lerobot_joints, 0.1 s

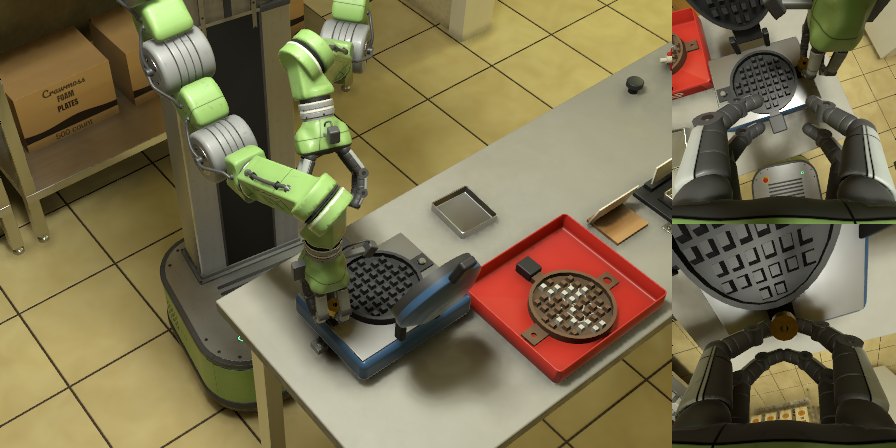R joints -8 26 13 78 114 155 129, 576 -128 90, 1 0 -100, 99 -13 1, 21, tips 18 -18 146, 18 19 146, -18 4 141, -18 -5 141. L joints -44 -26 56 100 121 116 -104, 454 -40 190, 62 -12 -78, -19 -98 0, 46, tips 18 31 147, 18 -31 147, -18 -31 147, -18 32 147. Torso joints 676. Base. Camera 1474 -599 1390, -60 33 -73, 48 88 0
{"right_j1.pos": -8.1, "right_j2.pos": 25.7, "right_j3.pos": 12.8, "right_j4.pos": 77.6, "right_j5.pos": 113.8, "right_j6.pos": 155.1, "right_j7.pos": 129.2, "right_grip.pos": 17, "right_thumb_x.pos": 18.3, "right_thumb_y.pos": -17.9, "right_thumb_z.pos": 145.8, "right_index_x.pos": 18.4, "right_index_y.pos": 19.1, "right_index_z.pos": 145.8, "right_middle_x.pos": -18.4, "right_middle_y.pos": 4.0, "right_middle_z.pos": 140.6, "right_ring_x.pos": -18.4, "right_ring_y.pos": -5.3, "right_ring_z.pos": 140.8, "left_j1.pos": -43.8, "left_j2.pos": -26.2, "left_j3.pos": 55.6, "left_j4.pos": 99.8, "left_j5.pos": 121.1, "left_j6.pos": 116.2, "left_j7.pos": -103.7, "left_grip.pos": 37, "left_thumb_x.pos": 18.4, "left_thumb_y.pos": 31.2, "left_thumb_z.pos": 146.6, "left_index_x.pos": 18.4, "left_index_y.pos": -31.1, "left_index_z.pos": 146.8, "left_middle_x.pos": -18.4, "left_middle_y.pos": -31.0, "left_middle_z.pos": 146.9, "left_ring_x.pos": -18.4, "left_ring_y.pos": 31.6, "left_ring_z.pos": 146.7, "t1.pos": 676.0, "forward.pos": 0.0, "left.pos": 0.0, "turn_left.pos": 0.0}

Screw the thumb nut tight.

{"right_j1.pos": -8.7, "right_j2.pos": 26.0, "right_j3.pos": 10.2, "right_j4.pos": 81.2, "right_j5.pos": 109.7, "right_j6.pos": 159.5, "right_j7.pos": 152.7, "right_grip.pos": 5, "right_thumb_x.pos": 18.6, "right_thumb_y.pos": 17.3, "right_thumb_z.pos": 125.4, "right_index_x.pos": 17.9, "right_index_y.pos": -28.6, "right_index_z.pos": 113.3, "right_middle_x.pos": -18.4, "right_middle_y.pos": -26.7, "right_middle_z.pos": 117.9, "right_ring_x.pos": -18.4, "right_ring_y.pos": 25.7, "right_ring_z.pos": 119.2, "left_j1.pos": -43.9, "left_j2.pos": -26.2, "left_j3.pos": 55.5, "left_j4.pos": 99.8, "left_j5.pos": 121.1, "left_j6.pos": 116.1, "left_j7.pos": -103.6, "left_grip.pos": 37, "left_thumb_x.pos": 18.4, "left_thumb_y.pos": 31.8, "left_thumb_z.pos": 146.6, "left_index_x.pos": 18.4, "left_index_y.pos": -31.0, "left_index_z.pos": 146.8, "left_middle_x.pos": -18.4, "left_middle_y.pos": -31.3, "left_middle_z.pos": 146.8, "left_ring_x.pos": -18.4, "left_ring_y.pos": 31.9, "left_ring_z.pos": 146.9, "t1.pos": 676.3, "forward.pos": 0.1, "left.pos": 0.0, "turn_left.pos": 0.0}
